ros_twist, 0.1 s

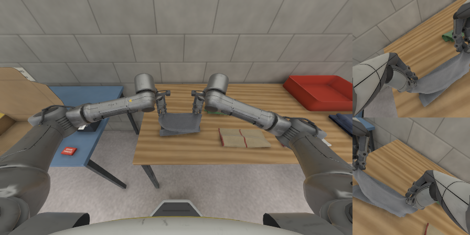R 600 -111 162, -18 13 -97, 98 6 -18, 0, tips 17 43 134, 26 59 137, 7 58 135, -11 52 131. L 601 73 162, -19 -14 -97, -98 7 18, 0, tips 17 -42 134, 27 -54 136, 5 -57 136, -11 -47 129. Base. Head 0 49. Camera 134 0 643, 66 0 -75, 0 -100 0

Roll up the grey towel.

right_twist: {linear: {x: 0.000, y: 0.000, z: 0.000}, angular: {x: 0.00, y: 0.00, z: 0.00}}
right_gripper: {position: 0.000}
right_thumb: {thumb_x: 0.000, thumb_y: 0.000, thumb_z: 0.000}
right_index: {index_x: 0.000, index_y: 0.000, index_z: 0.000}
right_middle: {middle_x: 0.000, middle_y: 0.000, middle_z: 0.000}
right_ring: {ring_x: 0.000, ring_y: 0.000, ring_z: 0.000}
left_twist: {linear: {x: 0.000, y: 0.000, z: 0.000}, angular: {x: 0.00, y: 0.00, z: 0.00}}
left_gripper: {position: 0.000}
left_thumb: {thumb_x: 0.000, thumb_y: 0.000, thumb_z: 0.000}
left_index: {index_x: 0.000, index_y: 0.000, index_z: 0.000}
left_middle: {middle_x: 0.000, middle_y: 0.000, middle_z: 0.000}
left_ring: {ring_x: 0.000, ring_y: 0.000, ring_z: 0.000}
cmd_vel: {linear: {x: 0.000, y: 0.000}, angular: {z: 0.00}}
head: {pan: 0.00, tilt: 0.00}
